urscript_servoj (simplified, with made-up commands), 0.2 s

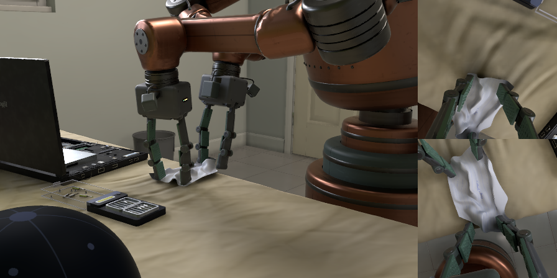R joints 71 31 -96 119 39 -74 81, 464 48 545, 20 14 -97, 54 -84 -1, 54. L joints 53 41 -58 103 62 -87 -66, 570 129 543, -8 -9 -99, 75 -66 0, 56. Torso joints 219. Camera 713 1048 815, -23 -95 -22, -97 24 0
right: servoj([1.2479, 0.5376, -1.6695, 2.0719, 0.6792, -1.2917, 1.4079])
right: rq_move(155)
left: servoj([0.9237, 0.7216, -1.0124, 1.8055, 1.0890, -1.5106, -1.1587])
left: rq_move(152)
set_torso([0.219])

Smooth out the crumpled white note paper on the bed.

right: servoj([1.2579, 0.5487, -1.6581, 2.1160, 0.6946, -1.3323, 1.4372])
right: rq_move(146)
left: servoj([0.9228, 0.7274, -1.0112, 1.8065, 1.0691, -1.5108, -1.1429])
